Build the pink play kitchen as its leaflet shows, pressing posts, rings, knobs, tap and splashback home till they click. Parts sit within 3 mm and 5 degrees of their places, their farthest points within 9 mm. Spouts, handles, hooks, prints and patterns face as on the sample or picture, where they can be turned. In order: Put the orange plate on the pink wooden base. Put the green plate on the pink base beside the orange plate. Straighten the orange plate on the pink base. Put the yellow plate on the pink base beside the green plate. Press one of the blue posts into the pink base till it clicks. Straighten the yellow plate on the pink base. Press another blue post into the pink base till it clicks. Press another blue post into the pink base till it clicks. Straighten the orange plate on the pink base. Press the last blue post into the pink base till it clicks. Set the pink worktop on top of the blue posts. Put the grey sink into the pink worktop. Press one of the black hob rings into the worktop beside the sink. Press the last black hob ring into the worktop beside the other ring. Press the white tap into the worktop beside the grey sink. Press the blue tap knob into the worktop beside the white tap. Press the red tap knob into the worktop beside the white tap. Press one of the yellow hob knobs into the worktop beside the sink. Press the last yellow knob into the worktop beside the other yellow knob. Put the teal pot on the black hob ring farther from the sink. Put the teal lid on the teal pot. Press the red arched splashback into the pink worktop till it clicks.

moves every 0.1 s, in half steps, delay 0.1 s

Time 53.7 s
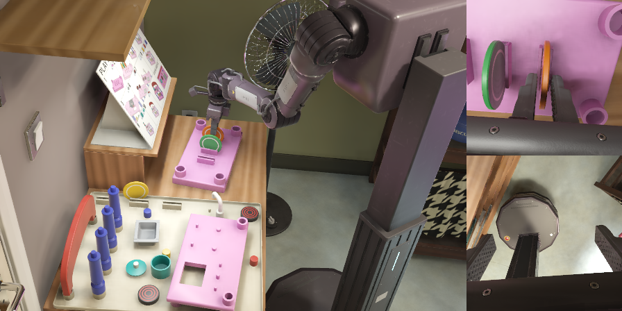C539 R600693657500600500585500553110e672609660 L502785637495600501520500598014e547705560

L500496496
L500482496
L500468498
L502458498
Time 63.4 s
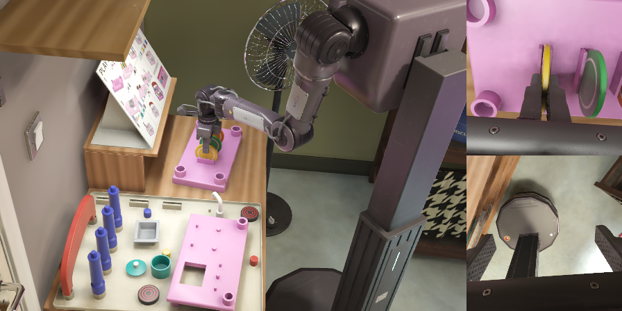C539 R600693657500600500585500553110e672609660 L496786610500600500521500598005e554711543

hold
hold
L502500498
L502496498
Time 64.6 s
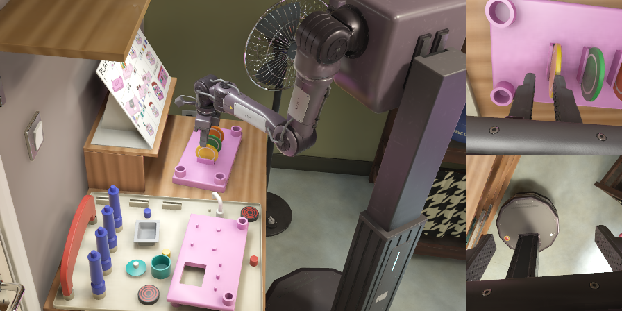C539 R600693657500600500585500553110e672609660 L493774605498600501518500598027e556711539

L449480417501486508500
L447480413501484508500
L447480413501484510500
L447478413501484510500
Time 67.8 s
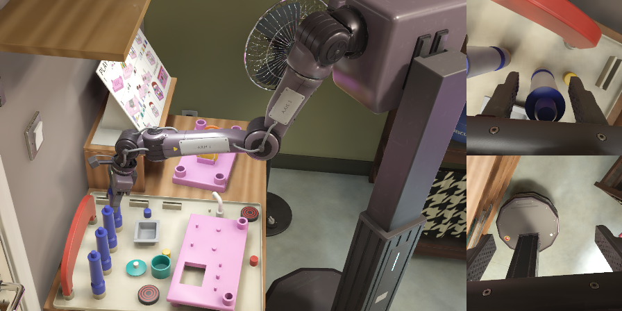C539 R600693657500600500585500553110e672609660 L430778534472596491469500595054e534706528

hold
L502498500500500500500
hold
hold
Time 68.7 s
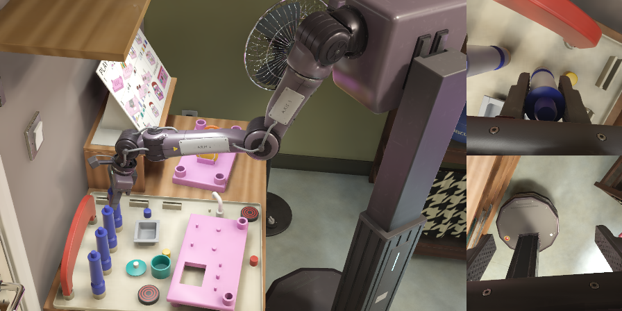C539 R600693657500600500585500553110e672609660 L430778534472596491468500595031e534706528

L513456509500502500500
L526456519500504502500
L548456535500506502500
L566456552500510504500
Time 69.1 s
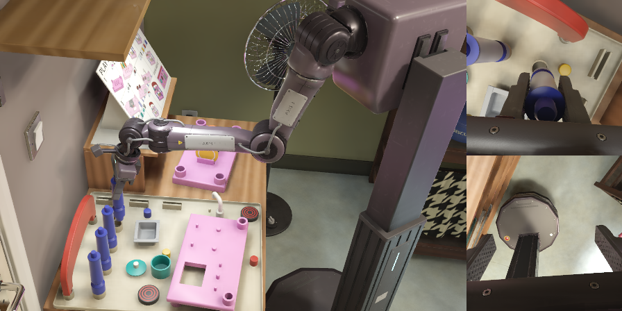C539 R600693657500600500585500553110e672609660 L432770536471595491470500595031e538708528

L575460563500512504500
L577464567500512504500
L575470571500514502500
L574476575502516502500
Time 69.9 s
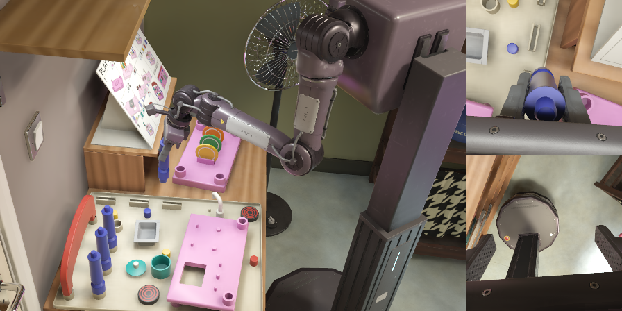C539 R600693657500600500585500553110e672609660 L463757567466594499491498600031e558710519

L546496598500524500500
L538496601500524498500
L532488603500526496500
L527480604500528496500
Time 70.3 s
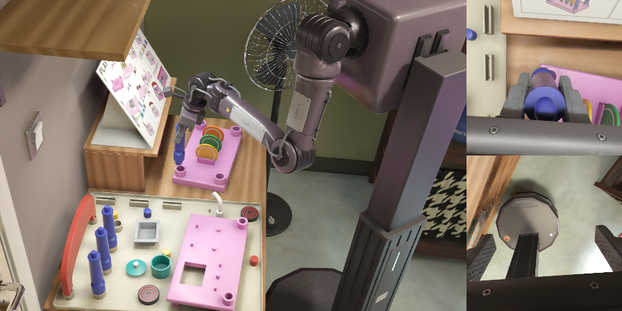C539 R600693657500600500585500553110e672609660 L474756592467594505511498599031e553710519

L523476604498528496500
L520478602498528496500
L520484602498528496500
L523490604498528496500
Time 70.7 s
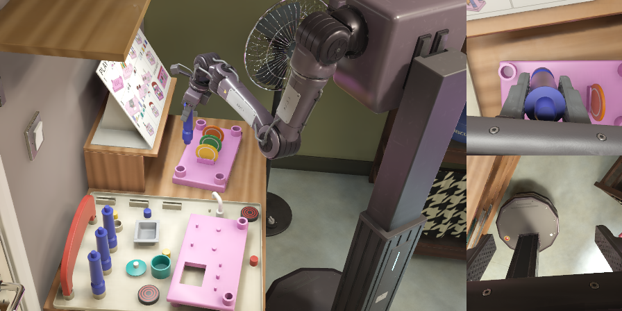C539 R600693657500600500585500553110e672609660 L479752615471595510532500595031e545710532

L521500604500528498500
L521510604500528500500
L524518602500526500500
L524522600502526500500
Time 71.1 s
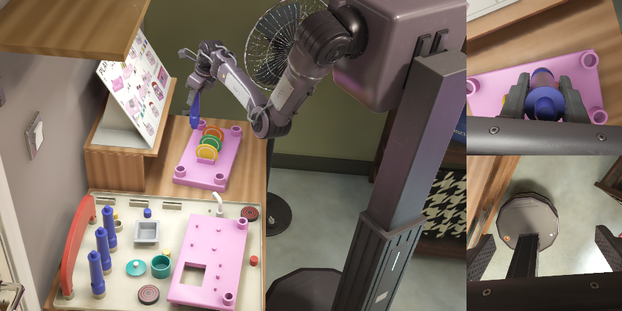C539 R600693657500600500585500553110e672609660 L483754639475596514551501586031e540707549

L521528592504524500500
L520528580502520500500
L516522559502514502500
L512514535502510502500
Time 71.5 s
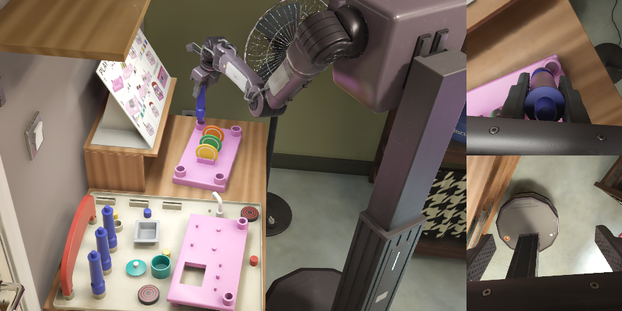C539 R600693658500600500585500553110e672609660 L488760659478596518565500576031e538701564

L505508514
hold
hold
hold
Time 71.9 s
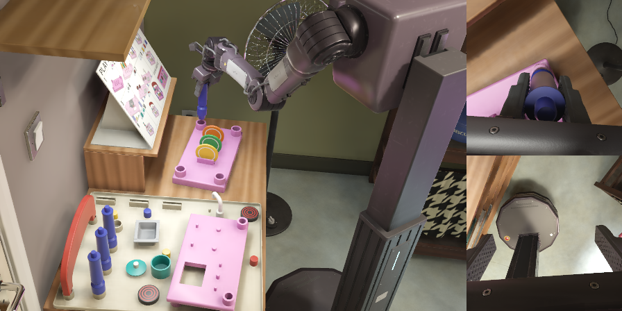C539 R600693657500600500585500553110e673609660 L489761662478596520567500574031e537698568

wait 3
L500498496
hold
hold
L500498496
hold
L500502496
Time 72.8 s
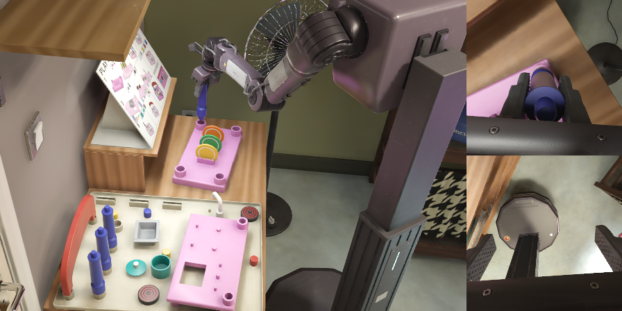C539 R600693657500600500585500553110e673609660 L488761662478596520567500574031e537698568

L502512496
L502520498502500500500
L502524498
L500526498
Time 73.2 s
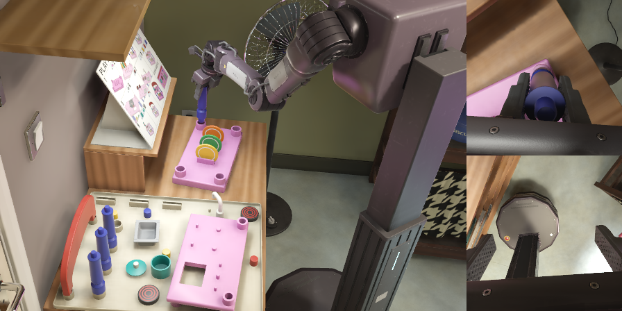C539 R600693657500600500585500553110e673609660 L488764662478595520567500574031e537698568

L500524498
L502518498
L502512496
L502512496
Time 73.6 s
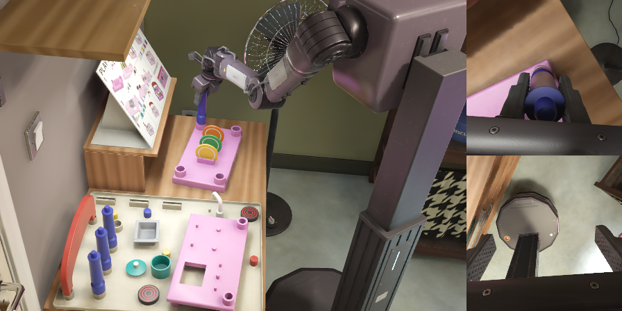C539 R600693657500600500585500553110e673609660 L488770662478595520567500574031e537698570

L502518496
L501524494
L501534494500500498500
L501538494
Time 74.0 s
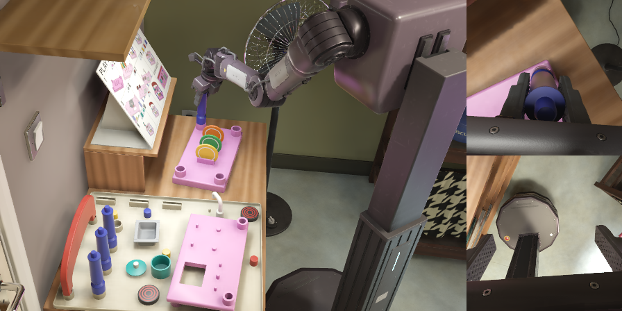C539 R601693657500600500585500553110e672609660 L488771662477595520567500574031e537697571

hold
hold
hold
hold
L501518494
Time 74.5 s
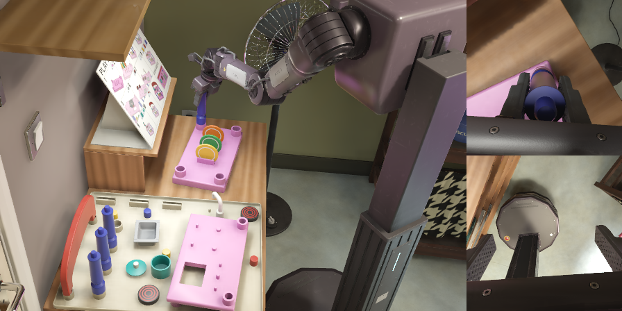C539 R601693657500600500585500553110e672609661 L488771662478595520567500575031e537696572

L500502496500500498512
L500498496
hold
hold
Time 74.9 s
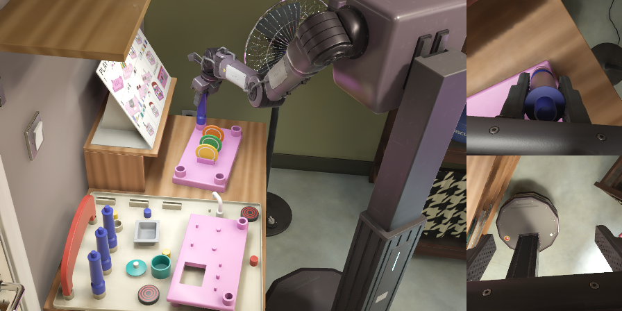C539 R600694658500600500585500553110e672609660 L488771662478595520567500575031e537697570

L504494496
L504480496
L502462496
L500442496
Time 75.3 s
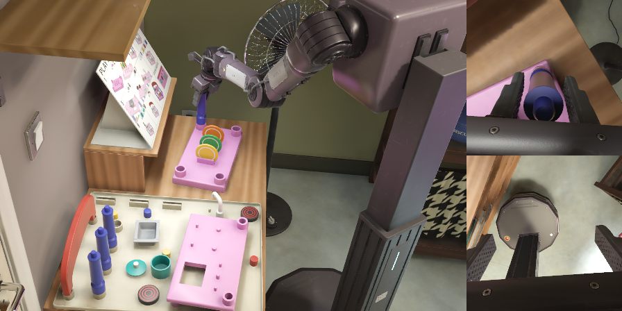C539 R600693658500600500585500553110e673609660 L488770662479596520567499574043e537697570

L499430494
L503432486500498498500
L507442473498494496483
L513464446495486492500
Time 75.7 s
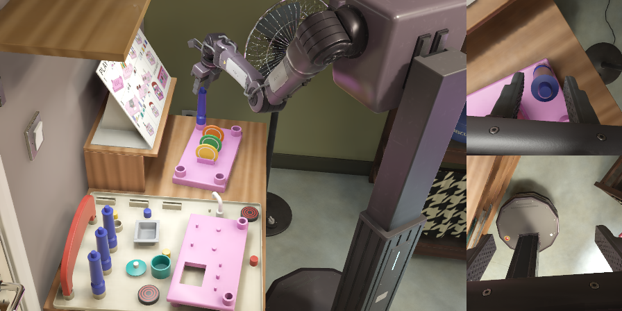C539 R600693657500600500585500553110e673609660 L488756661479596520566499575043e538699567

L516486422493480489500
L517512410493478487500
L515534406493476487500
L515548406491474487500
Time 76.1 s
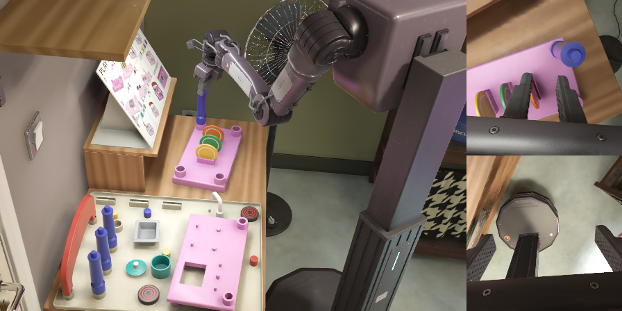C539 R600693657500600500585500553110e673609660 L492752647484598514556498583026e542705558

L513554408491474487500
L513556412493474487500
L513554414495476486500
L514550420495476488500
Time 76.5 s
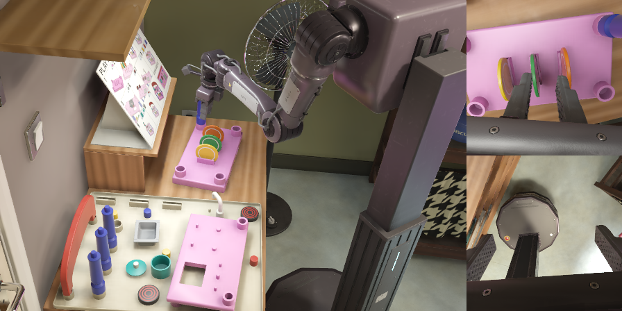C539 R600693657500600500585500553110e672609660 L494764627492600505538498592026e549709548

L513546428493478491500
L509534447495484494500
L505524467498490496500
L503522486
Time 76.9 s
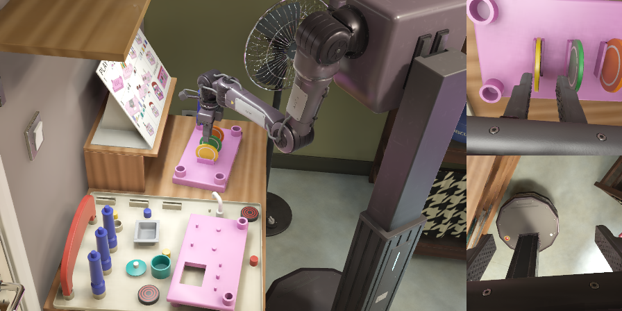C539 R600693657500600500585500553110e672609660 L497774612499600501523499597026e555711541

L501526494
L500530498
L500534500500500500500
L502530498
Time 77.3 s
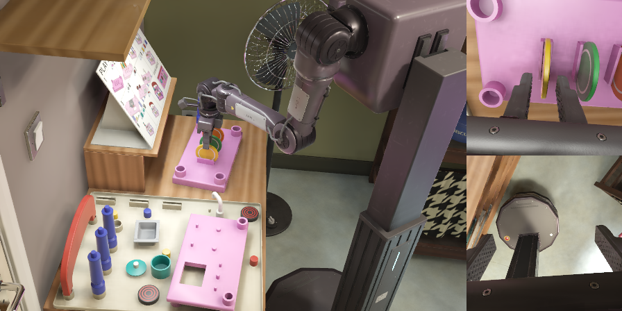C539 R600693657500600500585500553110e672609660 L497780610500600500521500598026e556711541

L502522498
L500510498
L500502498
hold
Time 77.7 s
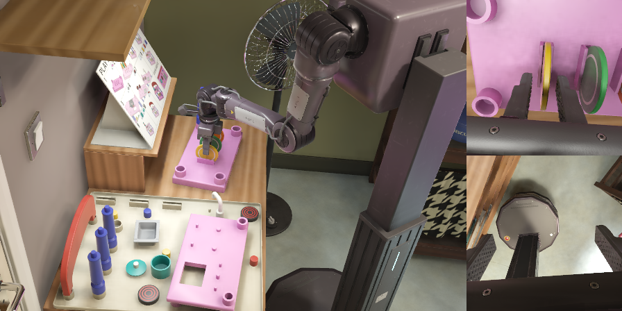C539 R600693657500600500585500553110e672609660 L497785610500600500521500598026e555711543

hold
L500498498500500500474
hold
hold
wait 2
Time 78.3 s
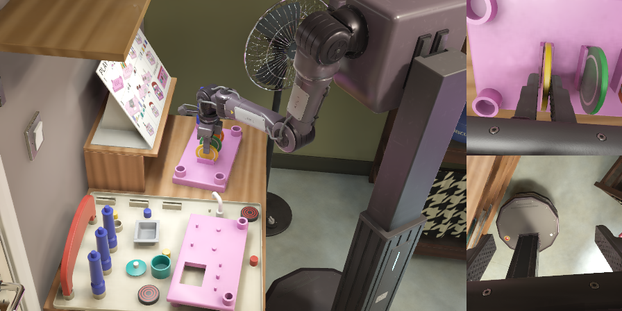C539 R600693657500600500585500553110e672609660 L497785610500600500521500598006e555711543

hold
L500498498500500498500
L496498500499500494500
L494498501499500492500
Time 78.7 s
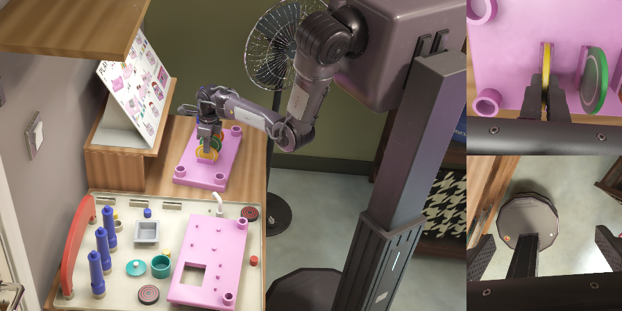C539 R600693657500600500585500553110e672609660 L497785610501600500521500598005e555711543

L498502498
L502504498
hold
hold
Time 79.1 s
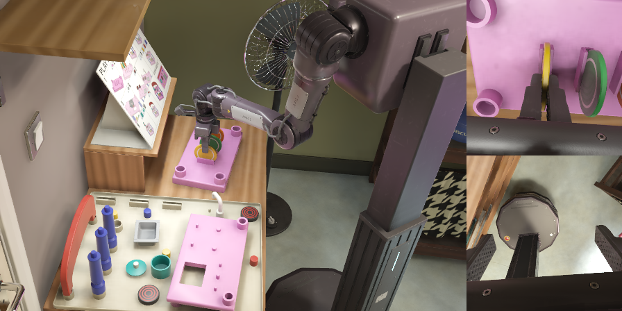C539 R600693657500600500585500553110e672609660 L496785610504600499521500598005e554710545

L502502498500500500500
hold
hold
L502502498500500500510
L502502498500500500506
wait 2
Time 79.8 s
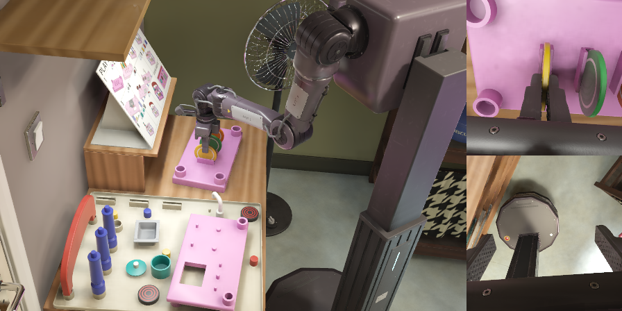C539 R600693657500600500585500553110e672609660 L496785610504600499521500598005e554710545

hold
hold
hold
hold
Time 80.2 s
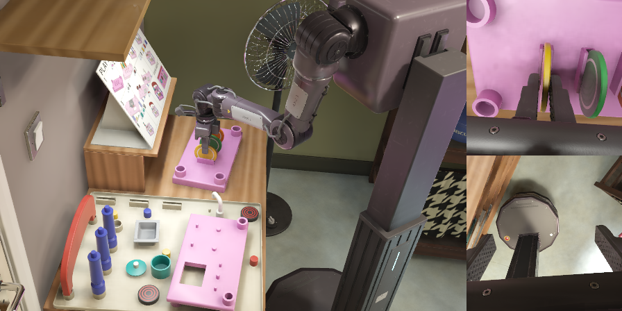C539 R600693657500600500585500553110e672609660 L496785610504600499521500598011e554710545

L502488498
L502470498
L500458498
L500456496
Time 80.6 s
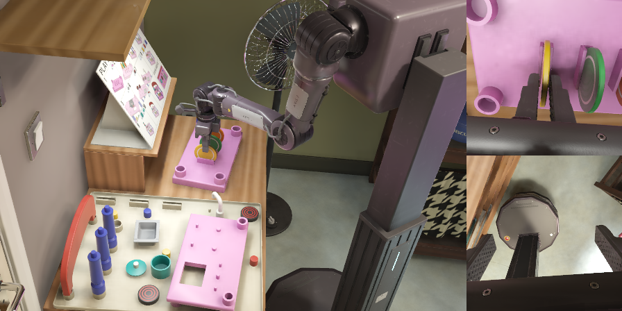C539 R600693657500600500585500553110e672609660 L496782610504600499521500598011e555710544

L492462485500496500500
L481474468500492500500
L466482445502486502500
L454484426502478502500
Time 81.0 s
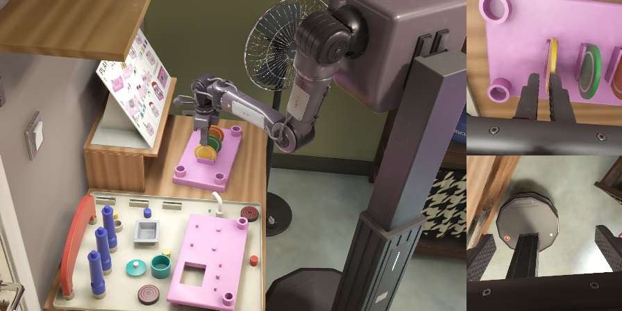C539 R600693657500600500585500553110e672609660 L494775607504600499518500598011e555711542

L447484413502474502500
L443484409500474502500
L442486407500474502500
L441484409500472504500
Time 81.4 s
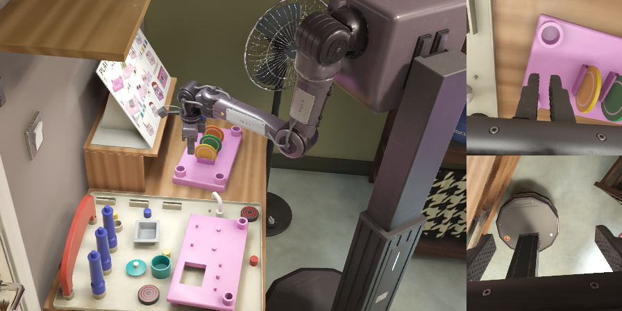C539 R600693657500600500585500553110e672609660 L483771589502600501500499600011e557711538

L441484409500472502500
L439482410498472502500
L439482410498472502540
L439480410500472500540
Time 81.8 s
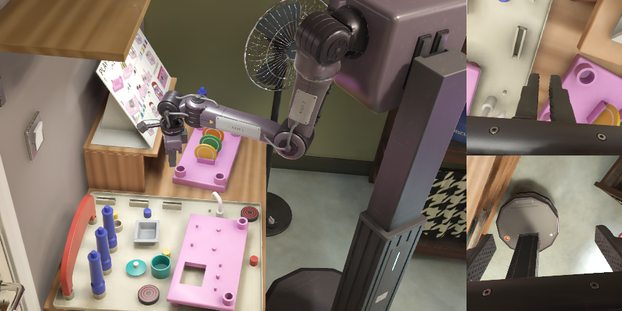C539 R600693657500600500585500553110e672609660 L469768569500600502478498598011e554711537

L441480411500472500540
L441480411498470500540
L441480411498470500536
L441478411498470500500
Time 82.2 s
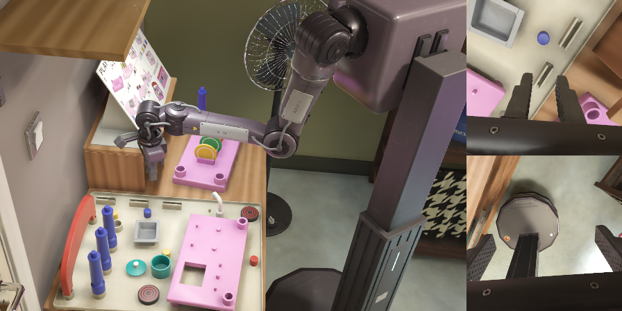C539 R600693657500600500585500553110e672609660 L457764552500600502460498592025e545710536

L441480411498470500500
L441480409498472500500
L443480415500474500500
L448480421500474500500
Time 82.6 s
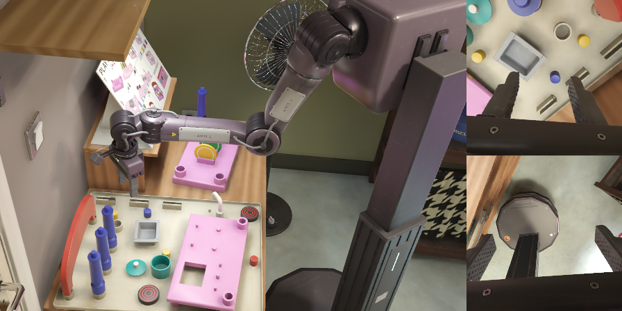C539 R600693657500600500585500553110e672609660 L444760532500600501440500580054e532706533

L457482434498478500500
L471486455498484502500
L487492475498492502500
L499496490
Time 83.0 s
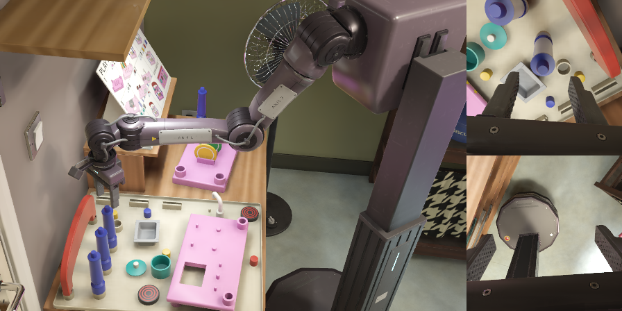C539 R600693657500600500585500553110e672609660 L432757515500600501426500567054e521700529

hold
L502498500500500500500
hold
hold
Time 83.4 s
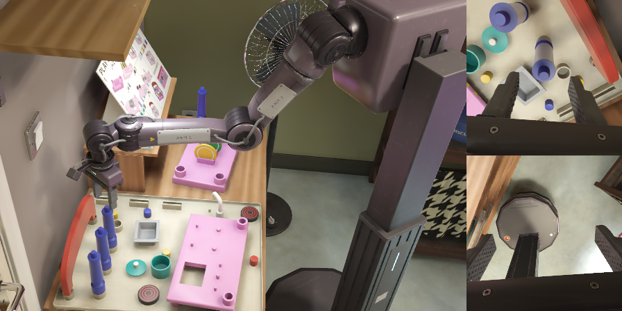C539 R600693657500600500585500553110e672609660 L431756514500600500425500566054e520699528

L504514500
L504534502
L504552502
L504564500
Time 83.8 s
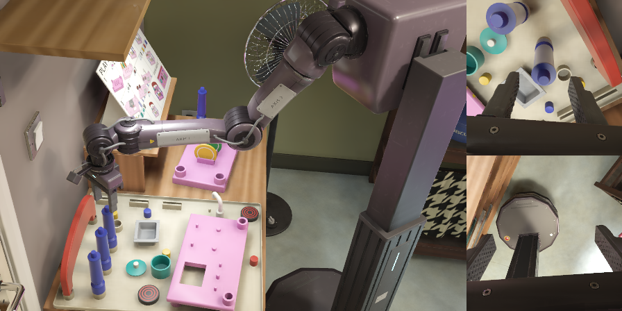C539 R600693657500600500585500553110e672609660 L431760514500600500425500566054e520699529

L502568500
L502562500
L504546500e489492495
L504528500
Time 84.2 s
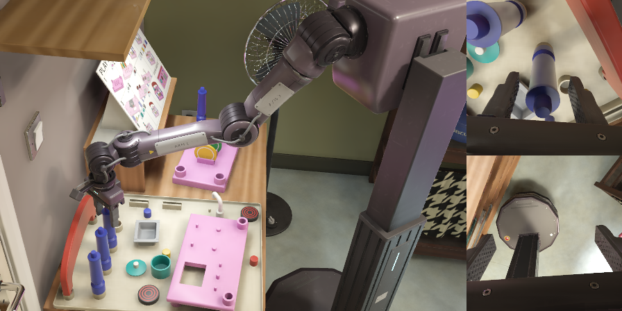C539 R600693657500600500585500553110e672609660 L431775514501600500425500566054e517697530

L504512498
hold
hold
L504496500500500500466
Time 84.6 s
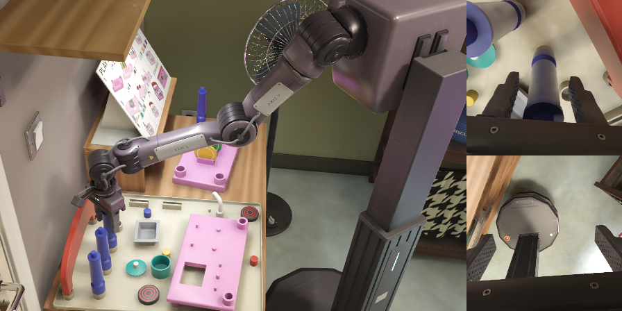C539 R600693657500600500585500553110e672609660 L431779514500600500425500566054e516697529

hold
L502498500
hold
hold
hold
